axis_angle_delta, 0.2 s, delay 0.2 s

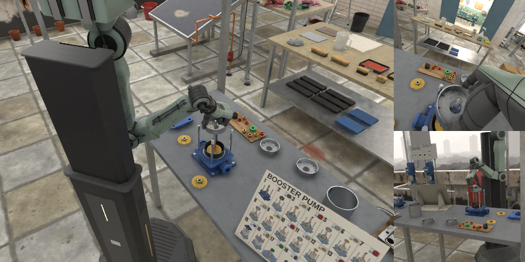R 303 -302 243, 18 20 -96, 66 -75 -3, 63, tips 20 2 149, 19 114 151, 8 54 76, -14 52 67. Base. Camera -666 -529 1049, 72 23 -65, 31 -95 0

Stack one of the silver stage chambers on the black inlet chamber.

position: -0.1 0.0 -8.7; rotation: -0.35 -0.03 -0.94 0.4; gripper: 4.8; thumb: 0.1 1.8 0.1; index: 0.1 -1.6 0.2; middle: 0.0 0.0 0.0; ring: 0.0 0.0 0.0
base: 0.0 0.0 0.0
